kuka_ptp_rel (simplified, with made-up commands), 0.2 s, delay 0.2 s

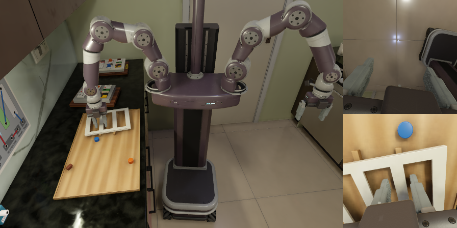R joints 72 21 42 102 -1 15 -87, 159 -489 39, 0 0 -100, 29 -96 0, 38. L joints 70 13 33 99 0 35 -70, 180 526 138, 0 0 -100, 0 -100 0, 94. Torso joints 761. Base. Camera 1007 -50 770, -79 -6 -61, -6 100 -2

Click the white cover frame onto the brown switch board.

R: GRIP(0.0)
